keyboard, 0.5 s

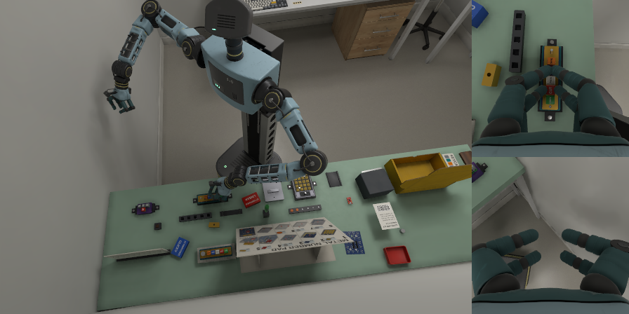R -648 1014 789, -32 82 -47, -83 -1 55, 28, tips 19 -22 109, 19 22 109, -19 22 109, -19 -22 109. L -178 1165 396, -61 79 -8, -14 0 99, 0, tips 19 8 131, 19 -5 131, -19 -13 131, -19 14 131. Base. Camera 2055, -6 89 45, 100 6 0

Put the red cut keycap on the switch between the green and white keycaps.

L> f9 s1
